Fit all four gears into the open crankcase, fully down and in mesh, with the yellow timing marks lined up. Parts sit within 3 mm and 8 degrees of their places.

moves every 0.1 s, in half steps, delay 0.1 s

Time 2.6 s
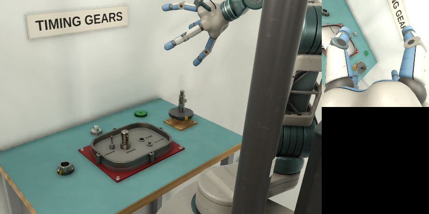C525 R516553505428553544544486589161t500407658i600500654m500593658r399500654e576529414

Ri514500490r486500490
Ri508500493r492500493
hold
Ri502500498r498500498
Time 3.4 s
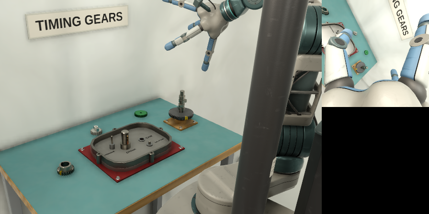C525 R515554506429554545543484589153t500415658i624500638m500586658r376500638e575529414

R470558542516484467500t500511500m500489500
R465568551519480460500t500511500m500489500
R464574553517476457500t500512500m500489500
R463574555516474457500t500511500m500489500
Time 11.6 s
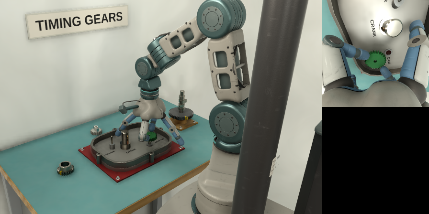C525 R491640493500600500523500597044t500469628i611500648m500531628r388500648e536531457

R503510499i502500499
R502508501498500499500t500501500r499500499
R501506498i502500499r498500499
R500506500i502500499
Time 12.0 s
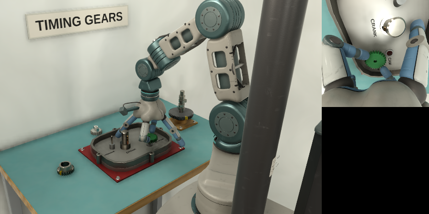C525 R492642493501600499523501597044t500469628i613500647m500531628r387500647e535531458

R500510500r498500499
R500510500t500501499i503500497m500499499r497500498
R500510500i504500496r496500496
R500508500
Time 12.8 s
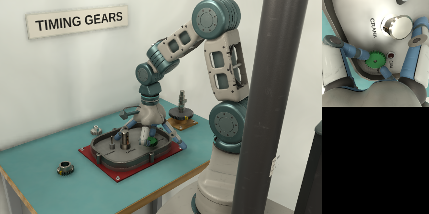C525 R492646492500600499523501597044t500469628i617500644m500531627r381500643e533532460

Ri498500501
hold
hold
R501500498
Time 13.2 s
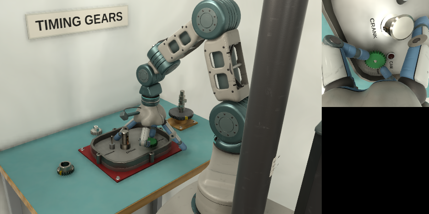C525 R492646493500600499523501597044t500469628i618500643m500531627r381500643e533532460

Ri499500501m500499500
R500498500t500499500m500501500
R500496500t500497503m500503502
R500492500i500500501
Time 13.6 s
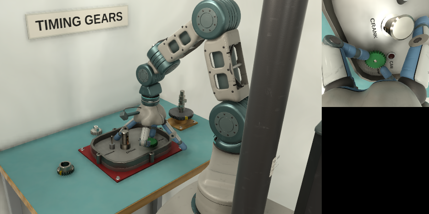C525 R492646492500600499523501597044t500468628i618500643m500532628r381500643e533532460

R500486500t500498502
R500472500i502500498m500501501r498500498
R500460500i504500497m500501501r496500497
R500454500i504500496r496500496
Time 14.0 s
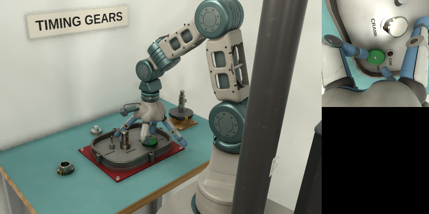C525 R492641492500600499523501597049t500466631i619500643m500534629r380500642e535531458

R498456499
R498468499i503500497r498500498
R500480500
Rr499500499
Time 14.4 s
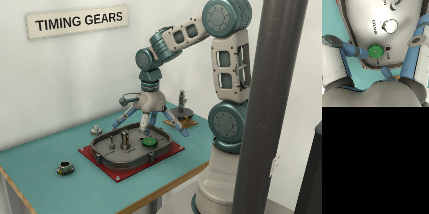C525 R492633492500600499523501597050t500466631i623500639m500534630r377500639e539529455

hold
R500500500
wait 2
Rt500493509i496500503m500507509r504500503
Rt500477522i486500510m500525523r513500510
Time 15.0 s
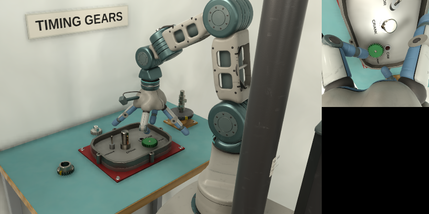C525 R492632492500600499523501597050t500466631i624500638m500534630r376500639e539529455

Rt500459526i477500516m500545527r523500516
Rt500454517i475500515m500550518r525500515
Rt500465505i481500510r519500510
Rm500519499
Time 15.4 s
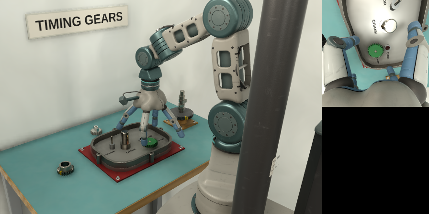C525 R492633492501600499523501597131t500425659i604500652m500575658r396500653e539529455

Rt500493499m500507499
hold
R500498500t500505500i493500501m500494500r507500501
R500492500t500512500i487500501m500488500r513500501
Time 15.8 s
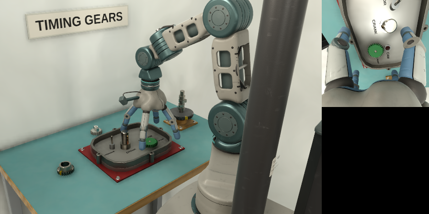C525 R492633492501600499523501597161t500406658i594500657m500594658r406500657e539529455

R498482499i488500500m500489500r512500500
R489468494t500510499i489500499m500489499r510500499
R476458489t500510499i490500499m500489499r510500499
R456458480t500511500i489500500m500489500r511500500
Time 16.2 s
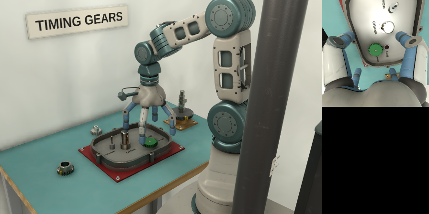C525 R490627492500600499523501597139t500421658i579500657m500579658r421500658e540529453

R437464469t500512500i488500500m500488500r512500500
R424476462t500512500i487500500m500488500r512500500
R421488459t500512500i488500500m500488500r512500500
R421498459t500512500i488500500m500488500r512500500
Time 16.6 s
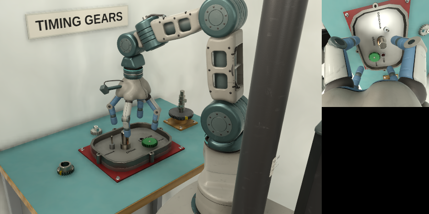C525 R477621485501600499523501597110t500436657i565500657m500565657r434500658e536529452

R419504458t500512500i488500500m500488500r512500500
R419508458t500512500i488500500m500488500r512500500e442510507
R421508459502500501500t500512500i488500500m500488500r512500500e444512503
R423510460t500512500i488500500m500488500r512500500
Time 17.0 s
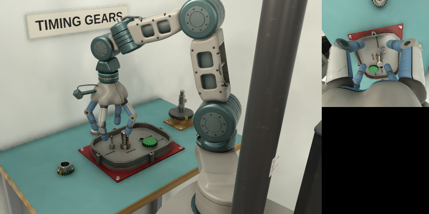C525 R460622476501600499523501597081t500451658i551500657m500551658r448500658e524530453

R421514459t500512500i488500500m500488500r512500500
R421520461t500505500i488500500m500488500r513500500
R422524462t500505500i495500500m500495500r506500500
R427530461t500504500i495500500m500495500r506500500
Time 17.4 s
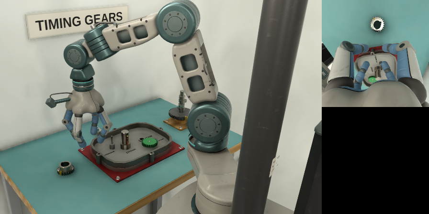C525 R443625467501600500523500597056t500463658i537500658m500537658r463500658e509533453

R430534464t500505499i496500499m500495499r504500499
R444538472t500502500i498500500m500497500r502500500
R461540479i499500500
R479532488t500499500
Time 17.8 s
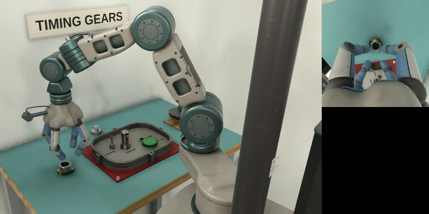C525 R429633460501600500523500597047t500467657i534500657m500533657r466500657e495537451

R491522495
R498510499
hold
hold
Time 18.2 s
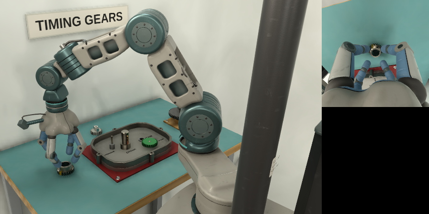C525 R427637459501600500523500597048t500466657i534500657m500534658r466500658e490539450

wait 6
R502506501
R502514501
R502524501502500501500
R502530501
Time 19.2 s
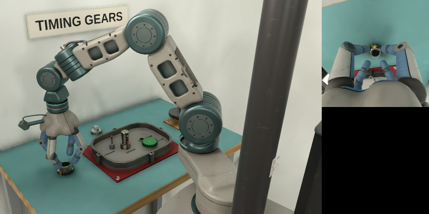C525 R428638459501600500523500597048t500466657i534500657m500534658r466500658e490539451

R500526500
R500516500
R500508500
hold
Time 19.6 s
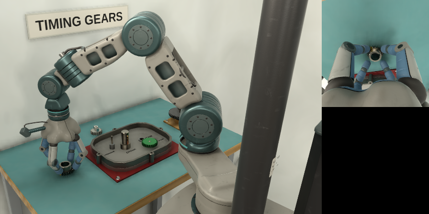C525 R428643459500600501523499597048t500466657i534500657m500534658r466500658e488541451

hold
hold
Rt500504500i495500500m500495500r506500500
hold
Rt500504500i495500500m500495500r506500500
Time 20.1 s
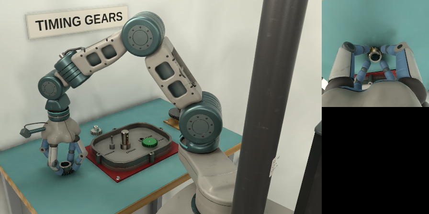C525 R428644459500600501523499597044t500468657i531500657m500531658r469500658e488541451

Rt500504500i495500500m500495500r506500500
Rt500504500i495500500m500495500r506500500
Rt500504500i495500500m500495500r506500500
Rt500504500i499500500m500495500r500500499
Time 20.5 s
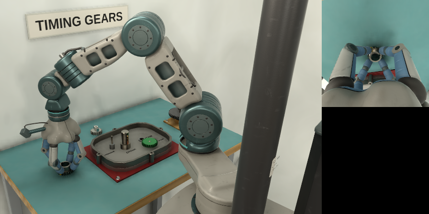C525 R428644459500600501523499597034t500473657i526500658m500526658r474500658e488541451

Rt500503498i493500497m500493497r508500496
Rt500508497i486500494m500487494r515500493
Rt500508496m500487493
Rm500488494
Rt500507497
hold
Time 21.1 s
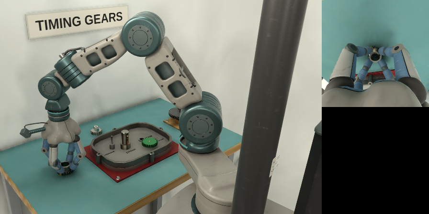C525 R428644459500600501523499597031t500474657i525500657m500524657r475500657e488541451

hold
R500488500
R502476501499498502500
R507454505500488500500
R516438510500474500500
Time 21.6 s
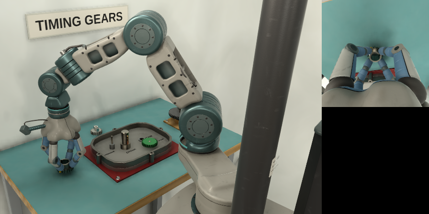C525 R428640460500600500521500598031t500474657i525500657m500524657r475500657e490540451

R524434515500456500500t500508497i486500494m500486494r516500494
R533442520500442500500t500509496i484500492m500484493r517500492
R536452524501436498500t500511495i482500491m500483491r519500491
R536462524501436498500m500483492
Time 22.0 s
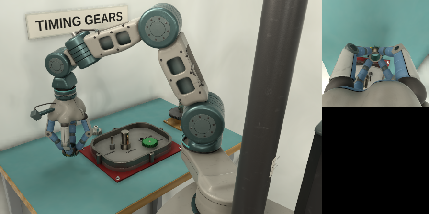C525 R434628463499600501487499599031t500474657i525500657m500524657r475500658e499535451

R536470524499434497500
R536474524499434497500
R535478525500434500500
R534482523500434500500
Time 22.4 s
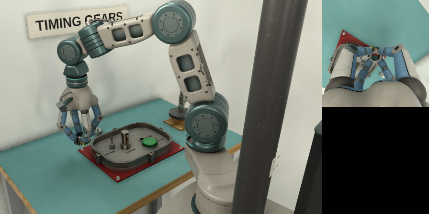C525 R441621468500600500442500581031t500475657i525500657m500524657r475500658e507533452

R534482523500434500500e533500508
R534486523501434498500e533500508
R536488524501434498500
R536490524500434500500
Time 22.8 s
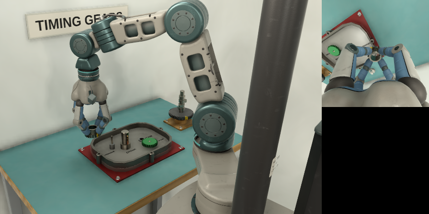C525 R449618473500600500410500544031t500475657i525500657m500524657r475500658e514532454

R534492523500434500500
R536492524501436498500
R536496524501436498500
R534498523500434500500
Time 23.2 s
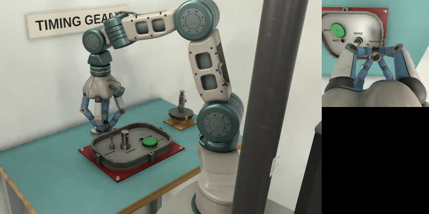C525 R456616478500600500400500498031t500475657i525500657m500524657r475500658e521531454

R536498524500434500500
R536500524501434498500
R534504523501434498500
R534508523500436500500
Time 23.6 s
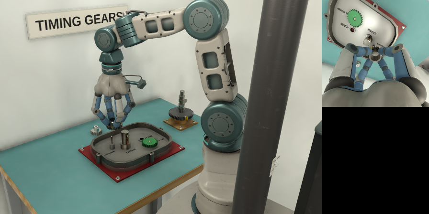C525 R464617483500600500413500451031t500475657i525500657m500524657r475500658e526531455

R531512520500442500500
R526514516500452500500
R517516511501466498500
R510514508500480500500
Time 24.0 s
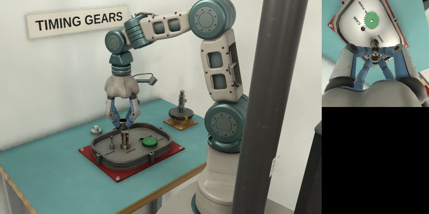C525 R470620487500600500439500421031t500475657i525500657m500524657r475500658e530531455

R503508503500492500500
R502502501
hold
hold
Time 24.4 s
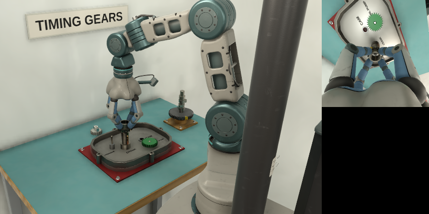C525 R471621488500600500444500417031t500475657i525500657m500524657r475500658e530531456

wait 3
R500502500
R503504499501502503500
R503508499501504503500
R500508500
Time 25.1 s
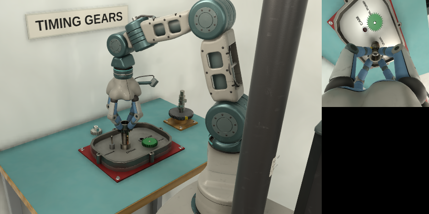C525 R471622488500600500443500418031t500475657i525500657m500524657r475500658e530531456

R498510499
R500510500
R500510500
R500510500
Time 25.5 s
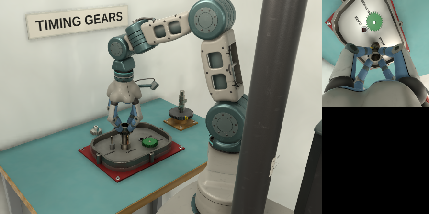C525 R471624488499600501442500418031t500475657i525500657m500524657r475500658e530531456

R500510500
R500510500
R500510500
R500510500
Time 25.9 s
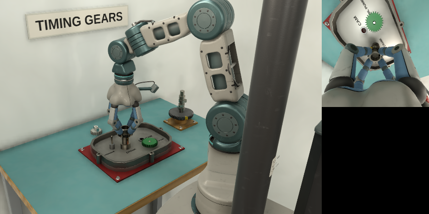C525 R471627488499600501442500418031t500475657i525500657m500524657r475500658e529531456

R501510498
R501510498
R500510500
R502510501
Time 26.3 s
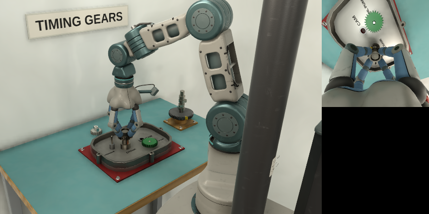C525 R471629488499600501442500419031t500475657i525500657m500524657r475500658e528532457

R502510501
R500510500t500510496i482499491r519499491
R500510500
R500510500
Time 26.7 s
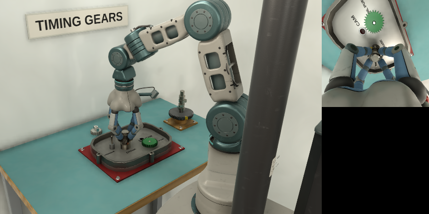C525 R471631488499600501442500418031t500475657i525500657m500524657r475500658e527532457

R501510498i482499491r519499491
R500510500i482499491r519499491
R500506500i482499491r519499491
R500502500i482499491r519499491
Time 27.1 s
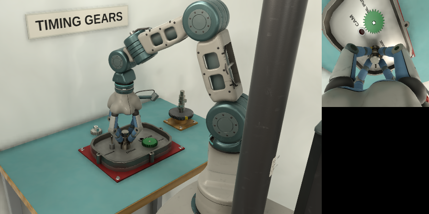C525 R471634488499600501442500418031t500474657i525500657m500524657r475500658e527532458

Ri482499491r519499491
Ri482499491r519499491
Ri482499491r519499491
Ri482499491r519499491
Ri482499491r519499491
R500500500t500505498i491499496m500491496r510499496
Rt500499500i500500501m500501500r499500500
Rt500498500i502500500m500502500r498500500
Rt500498500i502500500m500502500r498500500
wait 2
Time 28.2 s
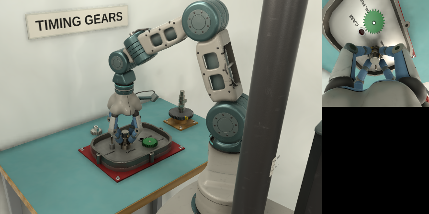C525 R471634488499600501442500418036t500472657i527500657m500527657r473500658e526532458

hold
Rt500501500
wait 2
R501490498
R500476500
R494454506500502500500
R486440516500504500500i501500500m500502500r498500500
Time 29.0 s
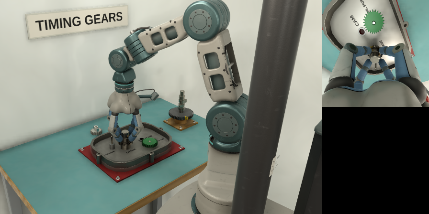C525 R471632488499600501442500418035t500472657i527500657m500527657r473500658e527532457

R472440530500508500500t500499500i502500500
R459450543500514500500t500498500m500502500e472514520
R446474555500518500500
R439496563500520500500m500501500
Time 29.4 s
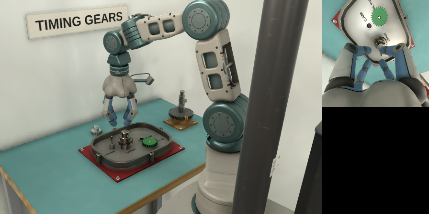C525 R466620494499600501437500422038t500472657i529500657m500528657r471500658e525532459

R433512569498520499500
R430522571500520500500
R435536568500520500500
R439546563502520501500
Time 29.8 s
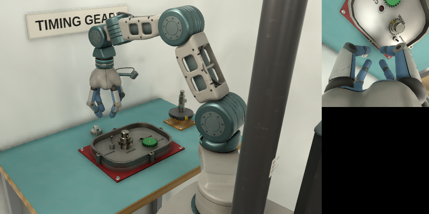C525 R452621508500600500426499432040t500471657i529500657m500529657r471500658e510539468

R452556551502516501500
R466558535502510501500
R481546519502506501500
R491532507
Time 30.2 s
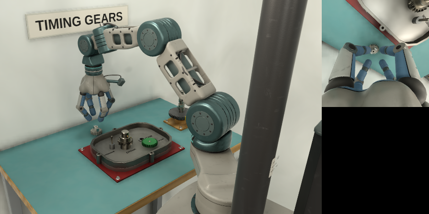C525 R442632519500600499419500441040t500471657i529500657m500529657r471500658e497549477

R499516502
hold
R500500500
hold
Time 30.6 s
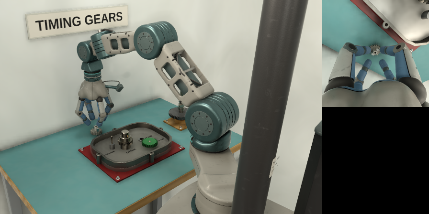C525 R441636520500600500418500442040t500471657i529500657m500529657r471500658e495551478

hold
hold
R500506500
R500514500
R500524500
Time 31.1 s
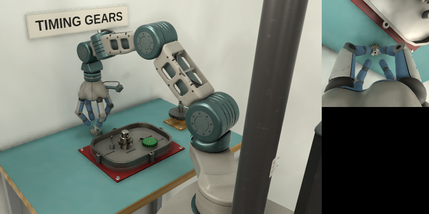C525 R441637520500600500418500442040t500471657i529500657m500529657r471500658e495551478

R499530502
R500528500
R500520500
R500510500
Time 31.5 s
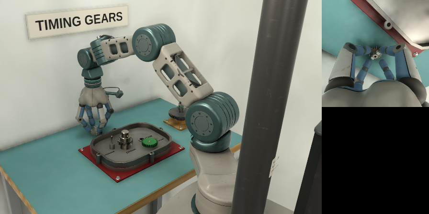C525 R440643520500600500418500442040t500471657i529500657m500529657r471500658e494553478

hold
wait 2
Rt500504500i495500500m500495500r506500499
hold
Rr506500500
